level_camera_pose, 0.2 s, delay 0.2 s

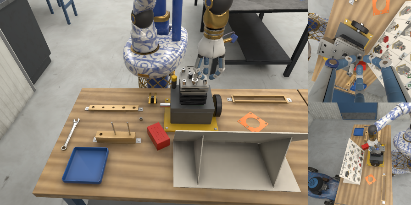R 168 449 594, 0 100 0, -6 0 -100, 20, tips 0 -18 147, 15 9 146, -15 9 146. Base. Camera 1450, -3 70 71, 100 4 0
R542612398500600500494500400020t500500500i500500500m500500500 B500500500

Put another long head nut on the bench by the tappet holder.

R542613399501600500494500400020
